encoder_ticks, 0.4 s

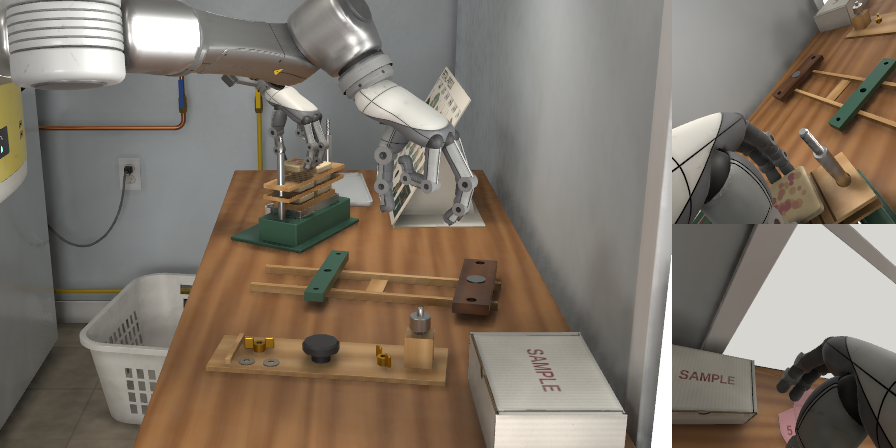R joints 91 69 -86 111 63 -81 97, 703 -296 302, 0 0 -100, 86 -51 0, 66, tips 12 10 134, 26 92 136, 7 92 135, -11 44 71. L joints 4 92 -14 119 87 -42 -1, 528 477 159, 0 0 -100, -86 50 0, 46, tips 13 -20 134, 26 -81 136, 7 -82 135, -11 -46 60. Torso joints 731. Base. Camera 602 -1417 639, 0 95 -31, 100 0 0
3079,2829,1064,3311,2763,1128,3147,66,12,10,134,26,92,136,7,92,135,-11,44,71,2091,3096,1884,3397,3039,1568,2039,46,13,-20,134,26,-81,136,7,-82,135,-11,-46,60,731,0,0,2048

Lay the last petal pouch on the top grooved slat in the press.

3079,2829,1064,3311,2763,1128,3147,66,12,10,134,26,92,136,7,92,135,-11,44,71,2091,3083,1872,3395,3011,1571,2058,31,13,-32,132,25,-75,135,7,-77,134,-11,-46,60,731,0,0,2048
